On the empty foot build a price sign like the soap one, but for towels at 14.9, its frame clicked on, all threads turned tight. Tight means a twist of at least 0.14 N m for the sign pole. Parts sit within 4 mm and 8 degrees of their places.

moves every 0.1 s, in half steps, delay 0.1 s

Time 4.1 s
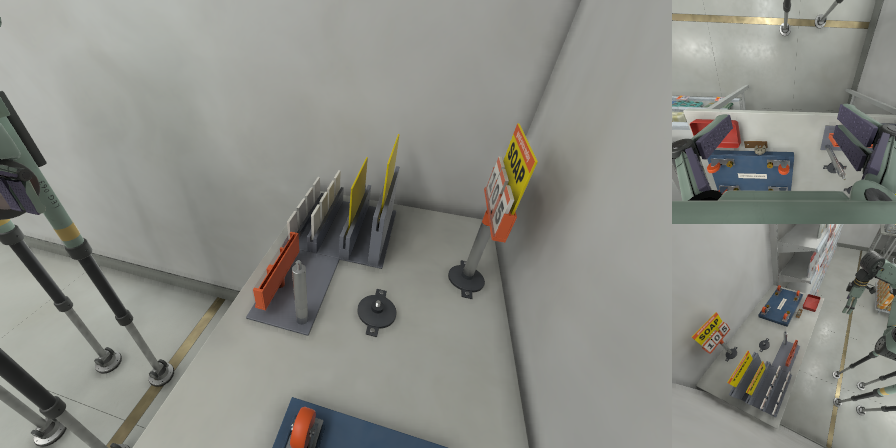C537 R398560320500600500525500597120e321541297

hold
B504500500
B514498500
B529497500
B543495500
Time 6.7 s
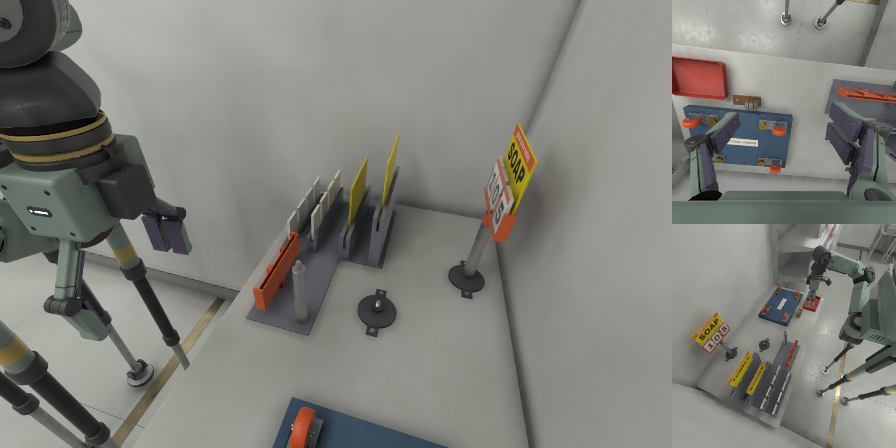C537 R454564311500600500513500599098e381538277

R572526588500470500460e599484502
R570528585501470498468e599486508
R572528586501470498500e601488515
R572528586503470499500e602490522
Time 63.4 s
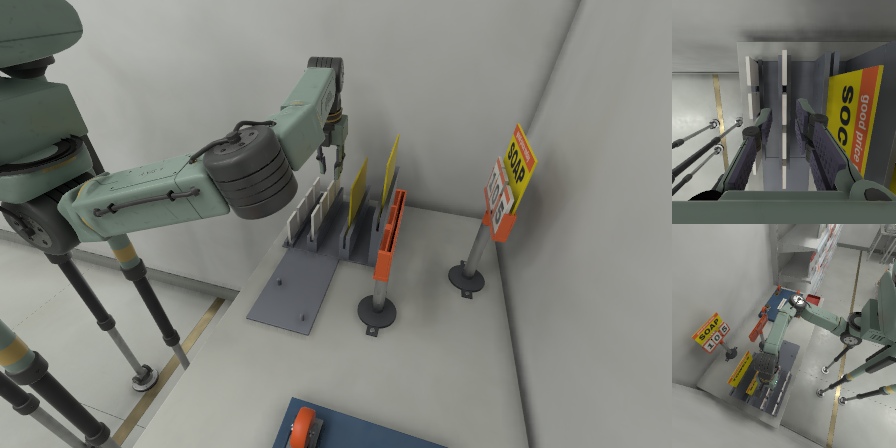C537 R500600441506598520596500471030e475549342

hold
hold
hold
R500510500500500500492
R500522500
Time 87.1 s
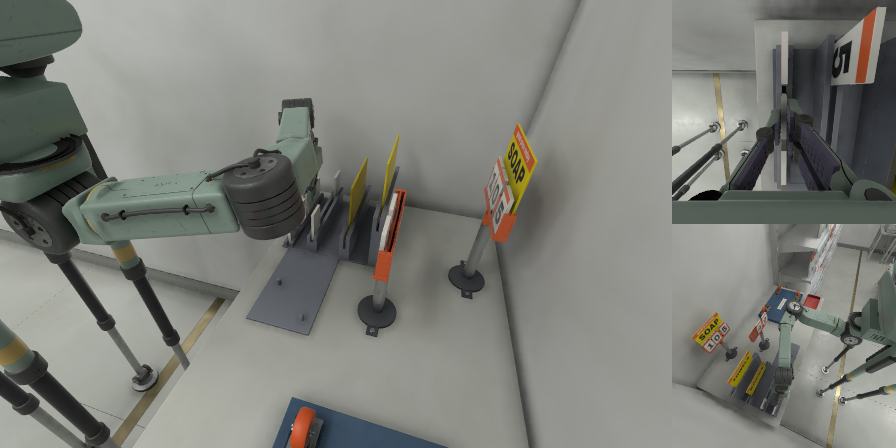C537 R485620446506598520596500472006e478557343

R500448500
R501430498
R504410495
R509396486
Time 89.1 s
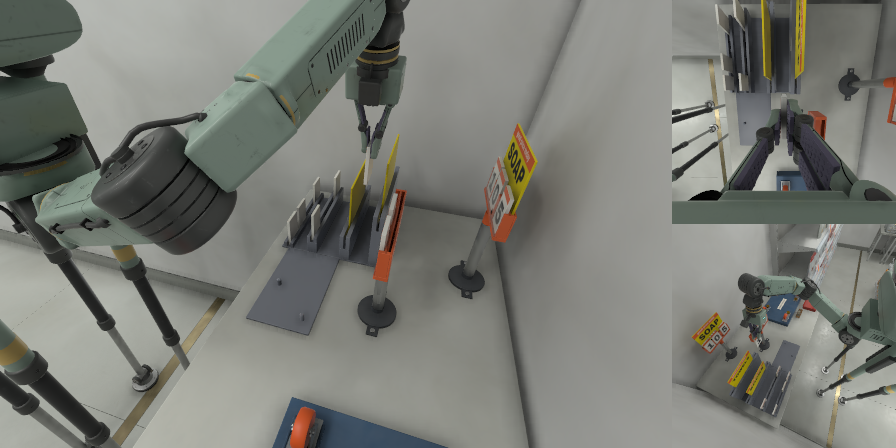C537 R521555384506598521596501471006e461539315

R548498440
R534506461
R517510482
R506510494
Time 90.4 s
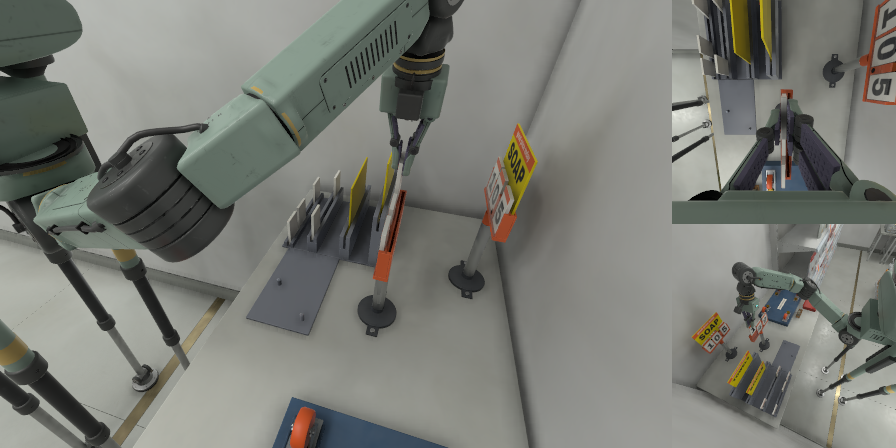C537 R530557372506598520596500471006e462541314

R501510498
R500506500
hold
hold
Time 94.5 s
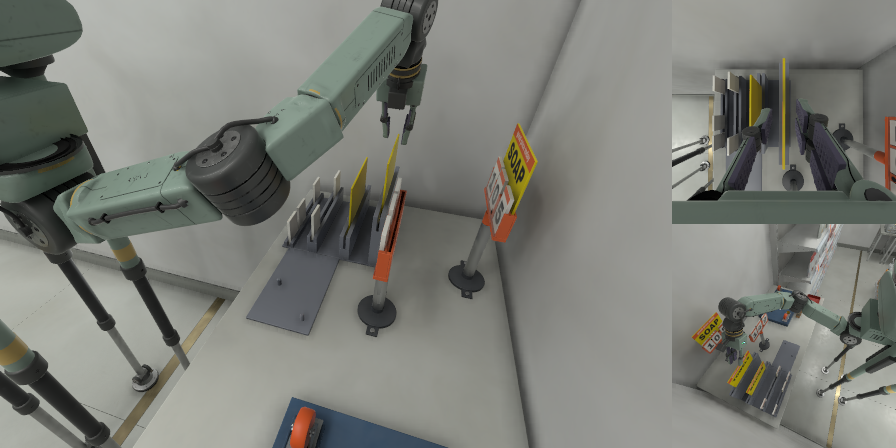C537 R536563421512591540596500472030e473546336

hold
hold
R500512500500500500490
R500526500
R503546499
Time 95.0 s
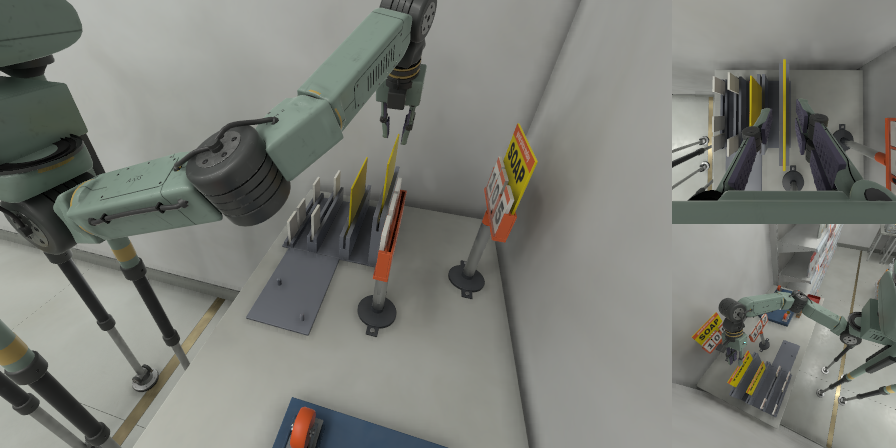C537 R536566421512591540596500472026e474547335

R503558499e505536480
R501566498e505542479
R500564500e503536480
R500550500e503528486
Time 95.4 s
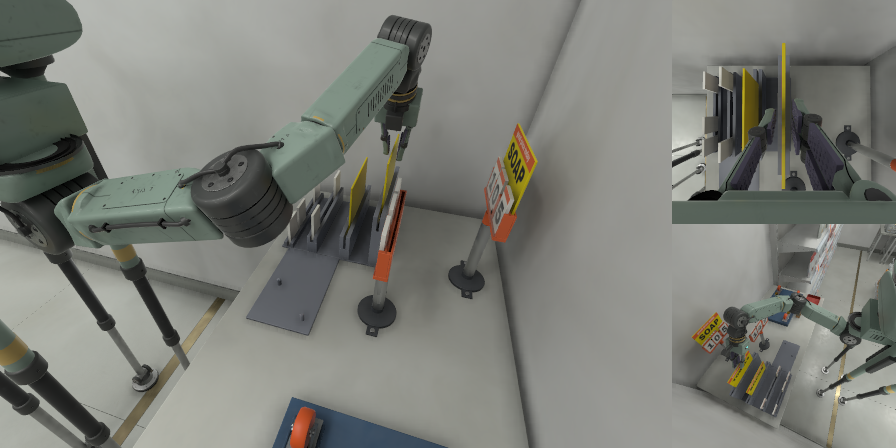C537 R536578421512591541596500472020e475555331

R500536500
R500518500
hold
hold
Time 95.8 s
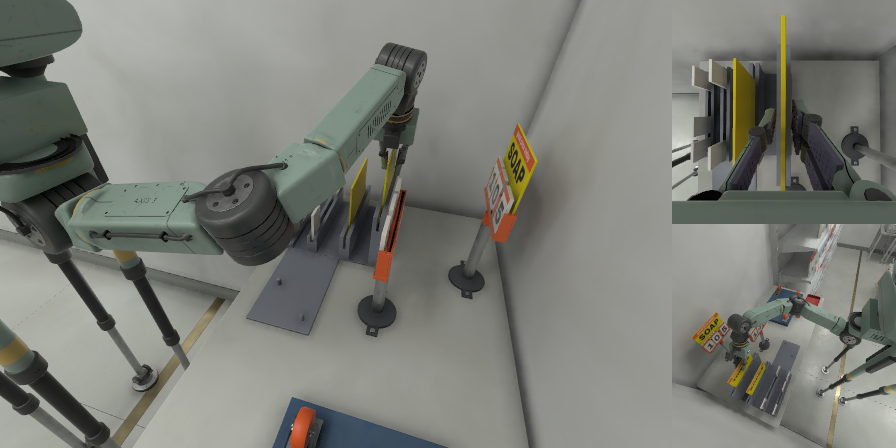C537 R536583421512591540596500471020e475557330

R500498500500500500480
hold
hold
hold
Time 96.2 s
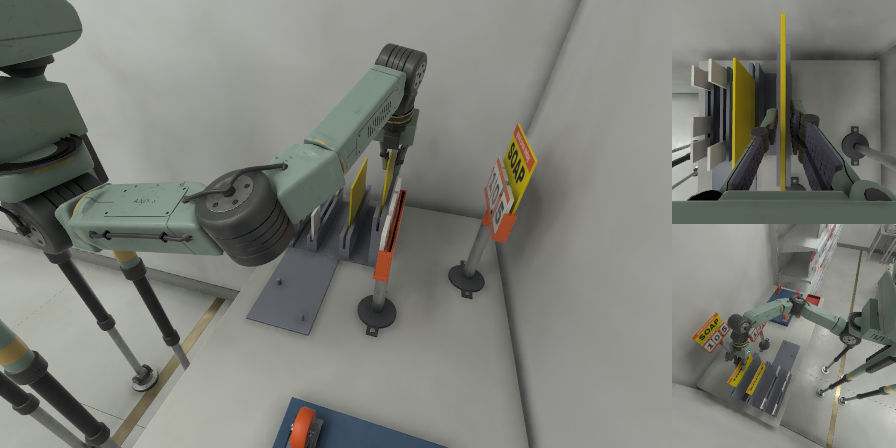C537 R536583421512591540596500471009e475557330

hold
hold
hold
hold
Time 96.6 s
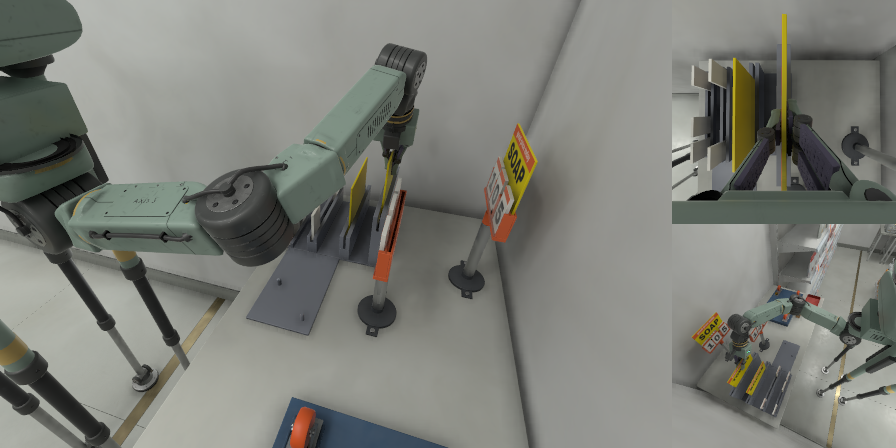C537 R536583421512591540596500471004e475557330

hold
hold
R500488500
R500472500
R500454500
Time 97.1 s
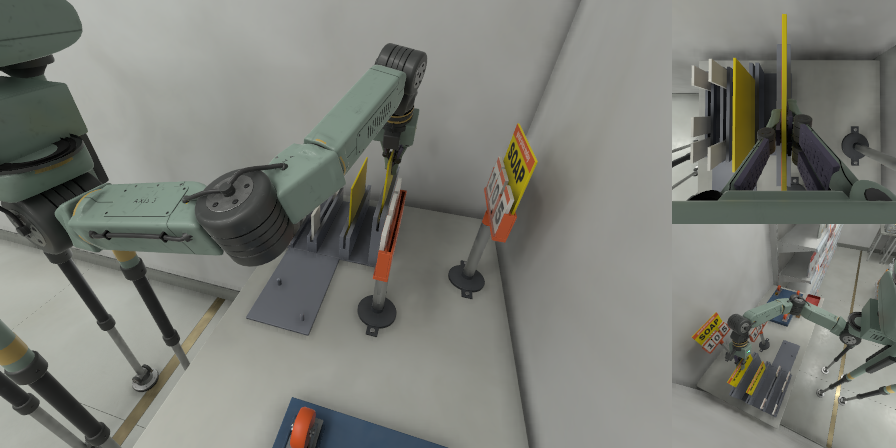C537 R536581421512591540596500471004e475556331

R500446500
R501442496
R505442491
R517448474
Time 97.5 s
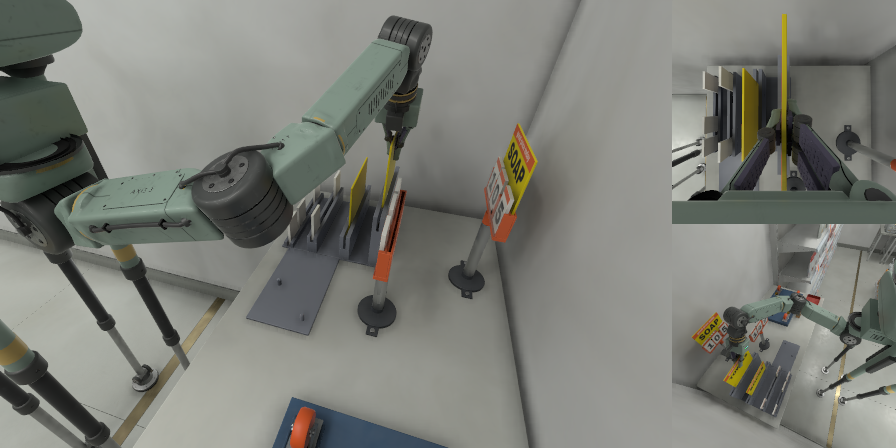C537 R536570420512591540596500472004e474550334

R532456456
R543458434
R545456418
R532456405
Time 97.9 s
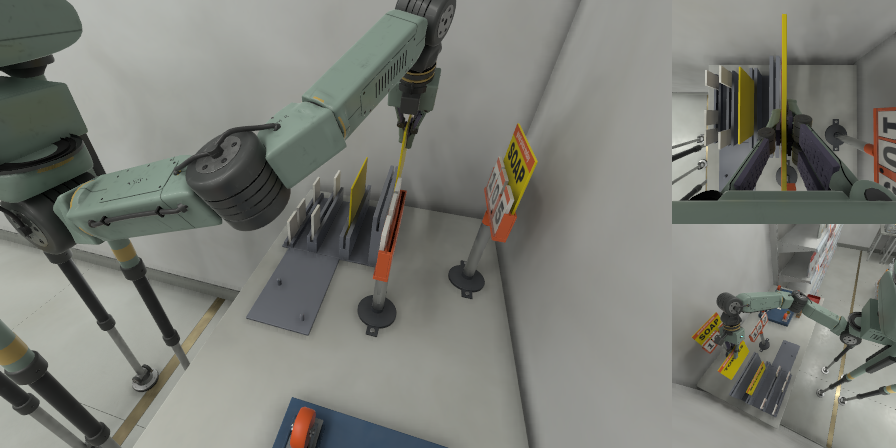C537 R544560408511591541596501472004e473545335

R512460401
R493464396
R478466396
R469468397
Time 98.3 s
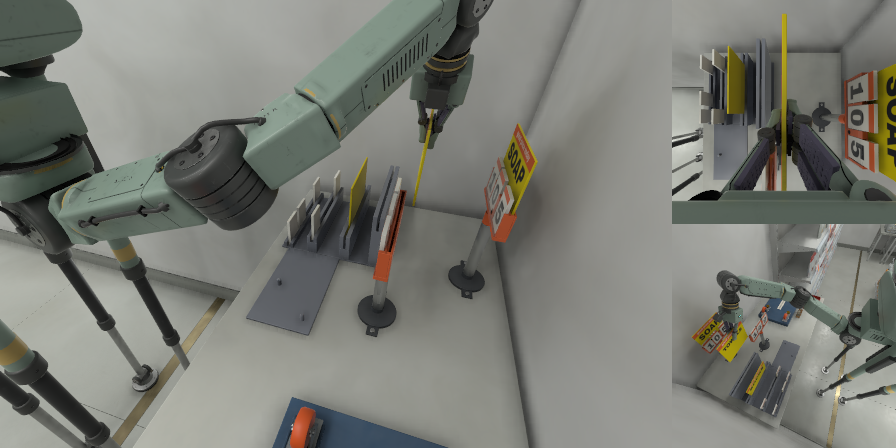C537 R545553389512591541596500471004e468542325

R469470399500500500500
R468472401
R468472402
R467478417
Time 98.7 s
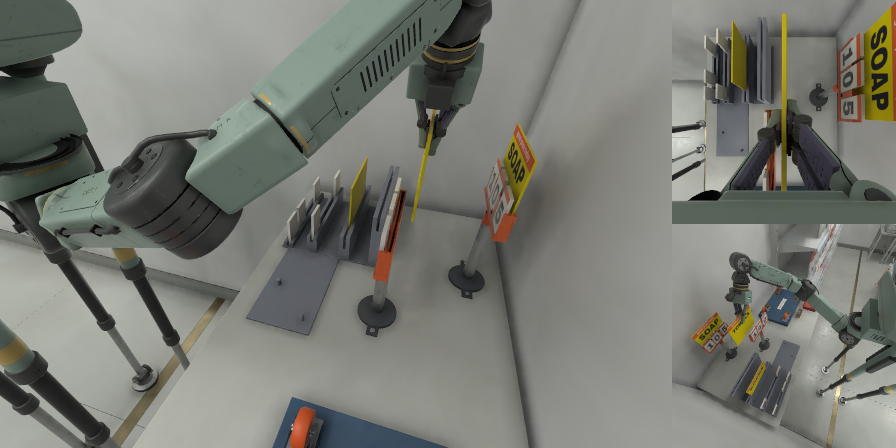C537 R538546368513590541596500471004e460541312

R464490437
R463502460
R464510475
R474510489
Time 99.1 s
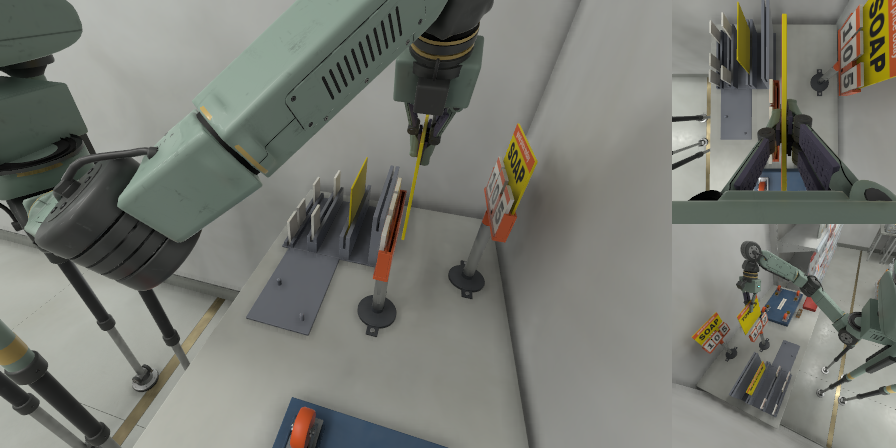C537 R531545356513591541596499471004e454543303

R486506497
hold
hold
R500500500
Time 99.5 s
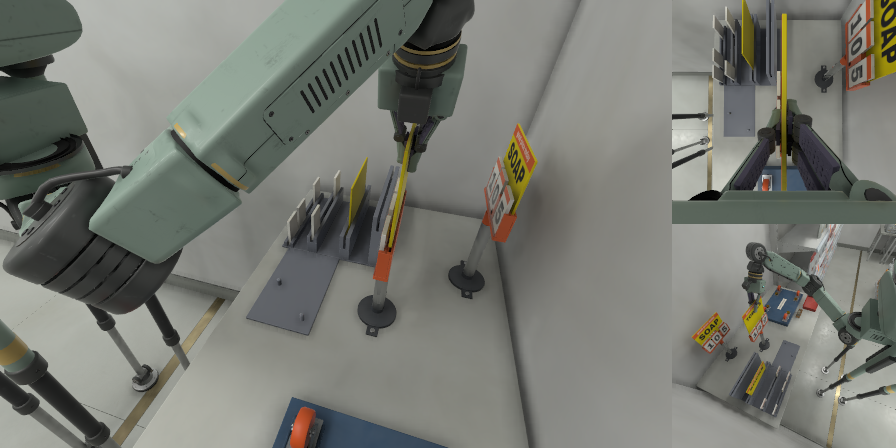C537 R528546355512591541596500471004e453543301

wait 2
R500502500
R500506500
R500510500
R500512500
R500512500
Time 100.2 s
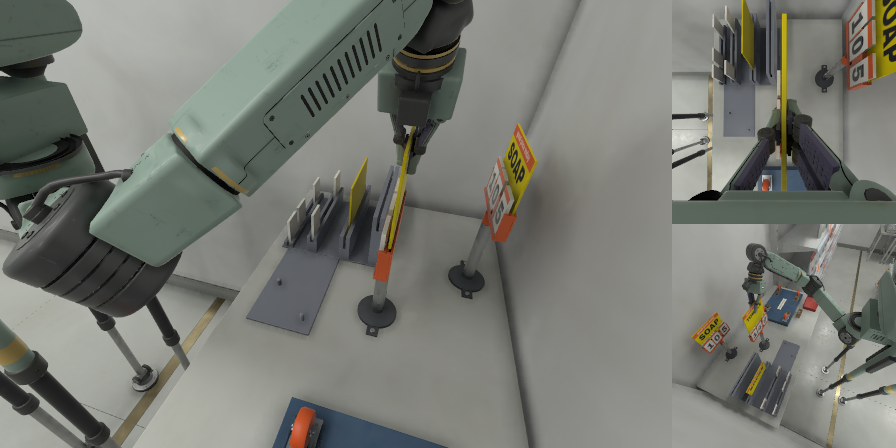C537 R528548356512591541596500471004e453545301

R500510500
R501508498
hold
hold
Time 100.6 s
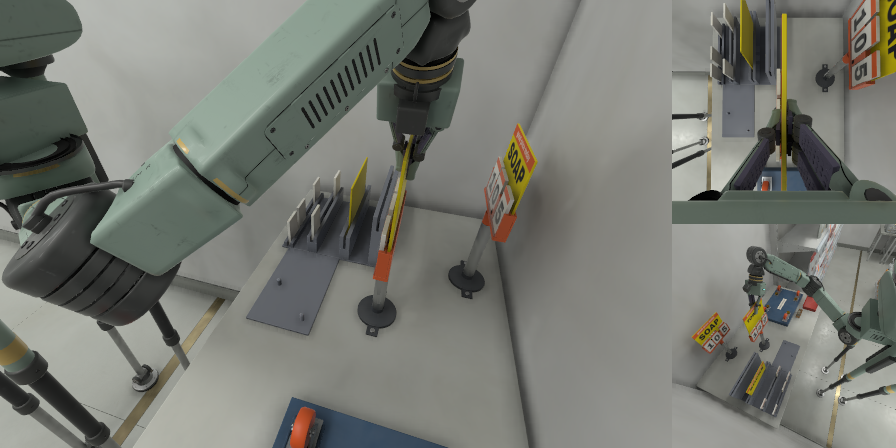C537 R528550355512591541596500471004e453546300

hold
R499510502
R499522502
R500536500
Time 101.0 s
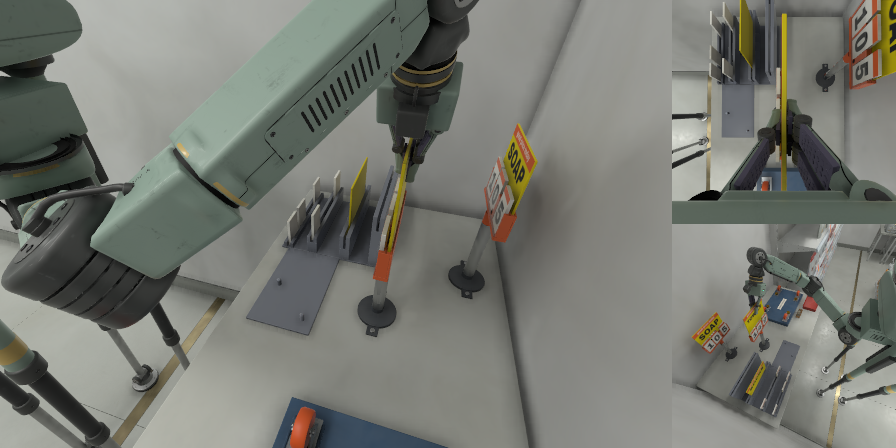C537 R528553356512591540596500471004e453547299

R501542498
R500538500
R498532499500500500516
R500516500
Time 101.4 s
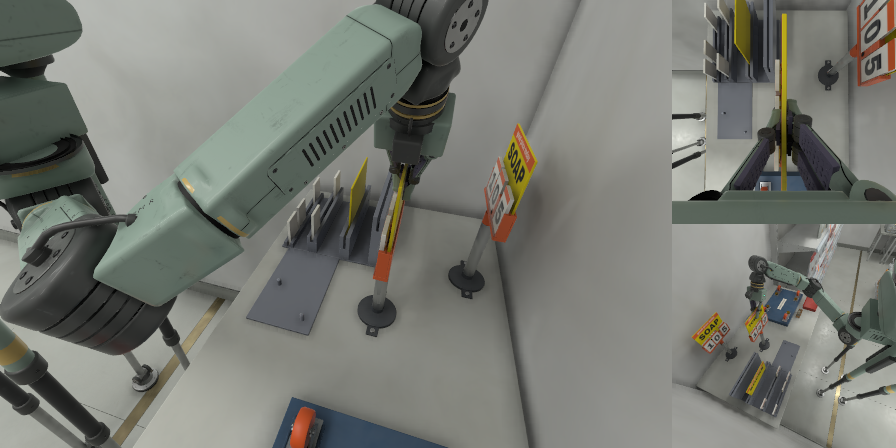C537 R528559356512591541596500471007e452552296

R500506500
R500500500
hold
hold
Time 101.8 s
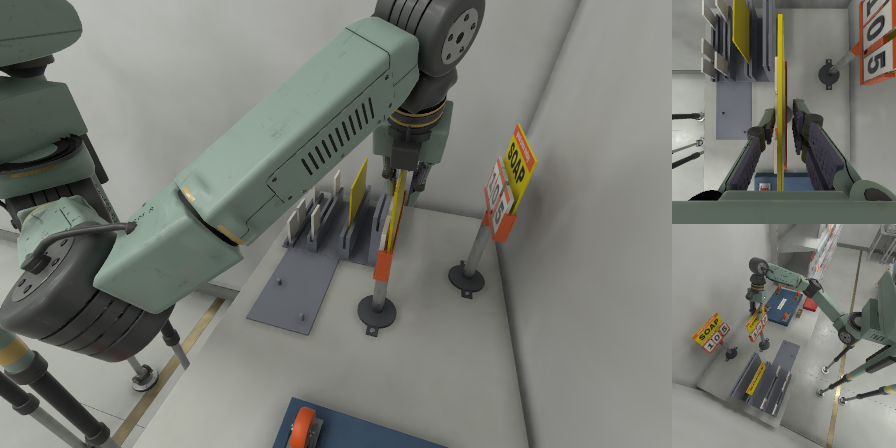C537 R528560355512591541596500471022e452552296

R499488496
R498474489
R493448477
R489432469
R486428468
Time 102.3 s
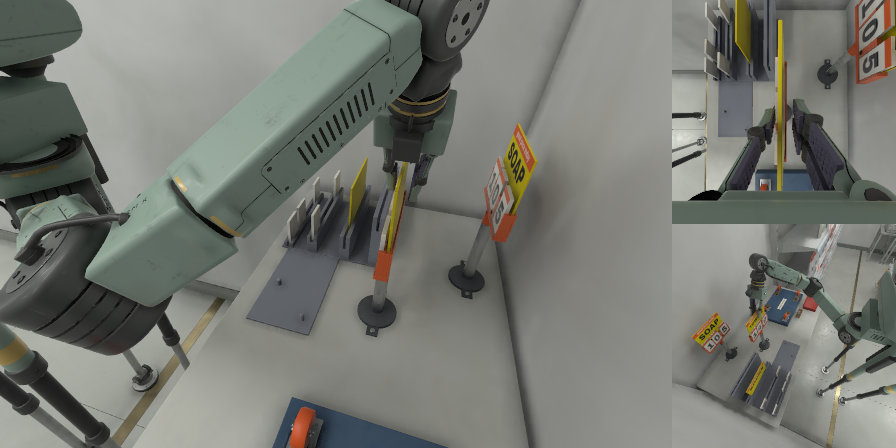C537 R527553352512591541596500471022e451547297

R482442471499500502540
R471468473499500502540
R454492474500500500540
R432512469498500499540e438508445
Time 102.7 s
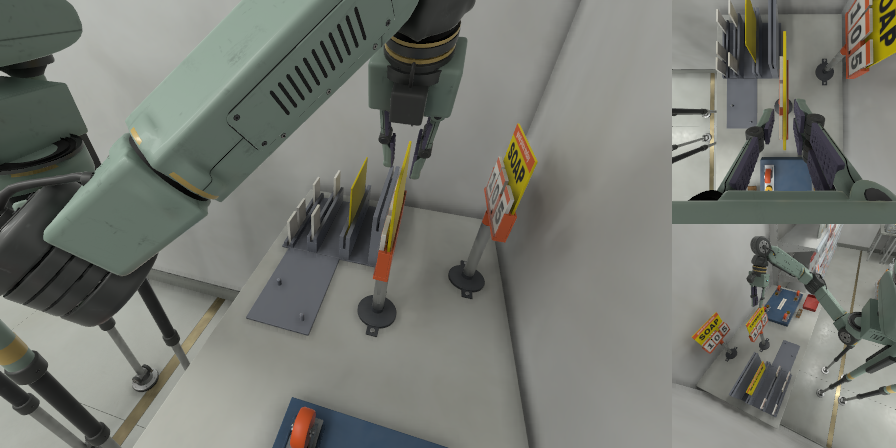C537 R522543346512591541596500471032e447543295

R413524464500500500540e421514433
R401528462500500500540e403512431
R397530461502500501537e395512437
R405528464e405516449
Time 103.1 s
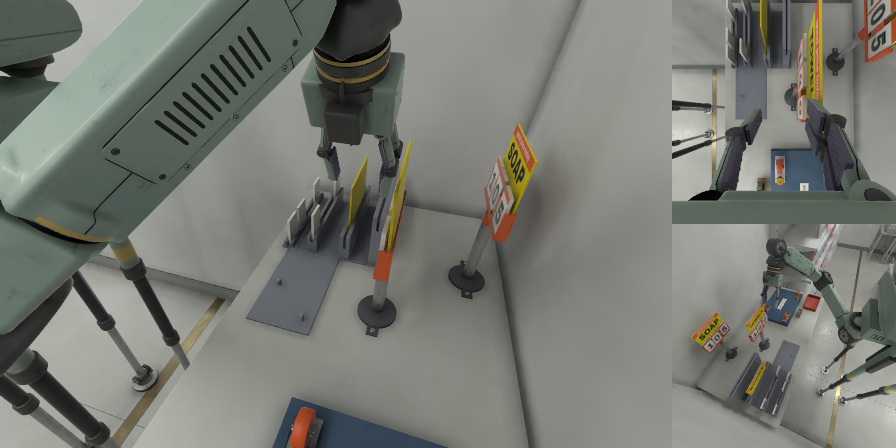C537 R504548339513591540596499471066e428546281

R414526467e421526459
R437520474e435510474
R459514484e445488488
R479506493
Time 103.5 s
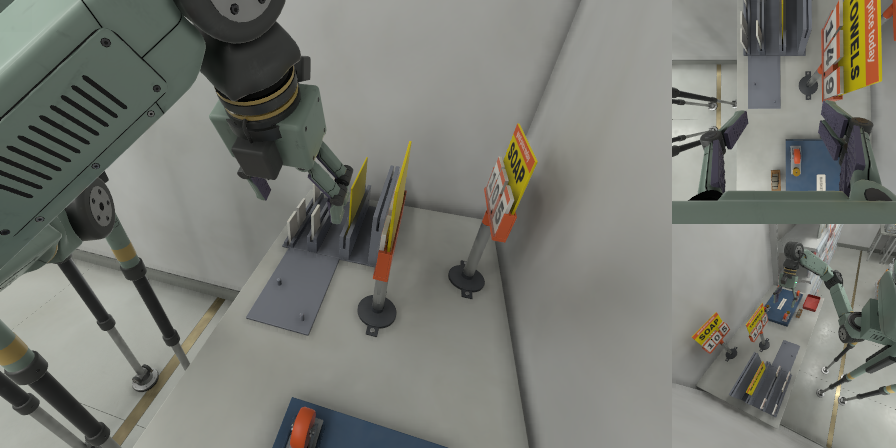C537 R489552333513590541596499471090e413548275

hold
hold
hold
hold
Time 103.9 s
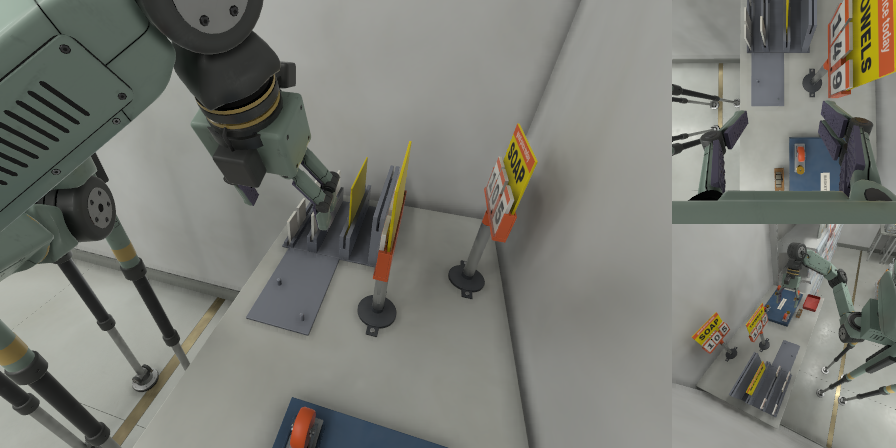C537 R487553332512591541596500471090e411547275

hold
hold
hold
hold
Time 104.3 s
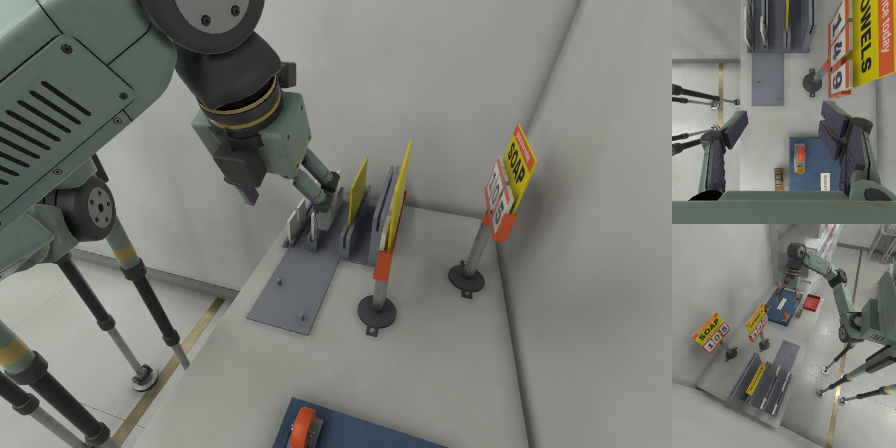C537 R487553332512591541596500471090e412547275

hold
hold
hold
hold
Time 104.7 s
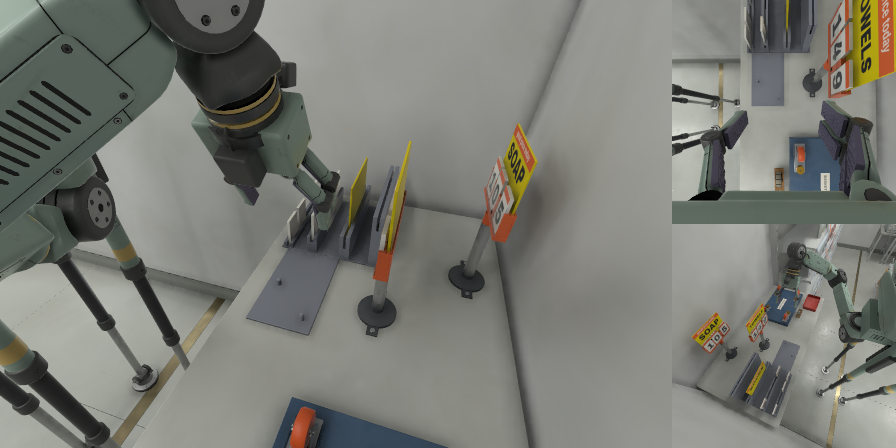C537 R487553332512591541596500471090e412547275

done
